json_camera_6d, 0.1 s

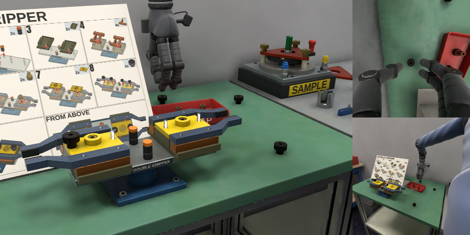R -34 -98 1028, 2 93 37, 43 33 -84, 40, tips 0 -32 176, 15 31 178, -15 30 178. Camera 362, 0 -93 -38
{"arm": {"position": [-0.034, -0.098, 1.028], "rotation": [0.903, -0.174, 0.393, 0.429, 0.333, -0.840], "gripper": 0.040, "thumb": [0.000, -0.032, 0.176], "index": [0.015, 0.031, 0.178], "middle": [-0.015, 0.030, 0.178]}}

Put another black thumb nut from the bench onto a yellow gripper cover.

{"arm": {"position": [-0.035, -0.094, 1.030], "rotation": [0.904, -0.172, 0.391, 0.427, 0.337, -0.839], "gripper": 0.040, "thumb": [0.000, -0.031, 0.176], "index": [0.015, 0.031, 0.178], "middle": [-0.015, 0.030, 0.178]}}
